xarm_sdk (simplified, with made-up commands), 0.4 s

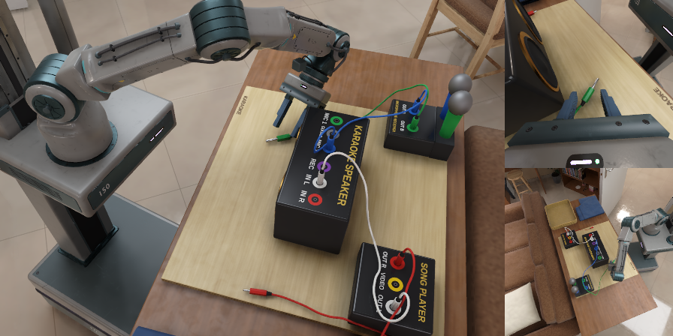R 463 279 44, -13 -70 -71, -98 19 -1, 44. Base. Camera 769 -446 845, -31 55 -77, 87 49 0
arm.set_servo_cartesian([462.7, 279.3, 43.8, -179.6, -45.1, -101.4])
arm.set_gripper_position(337)
base.move(0.0, 0.0, 0.0)

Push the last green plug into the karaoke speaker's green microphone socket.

arm.set_servo_cartesian([464.4, 271.8, 28.7, -179.9, -45.2, -101.1])
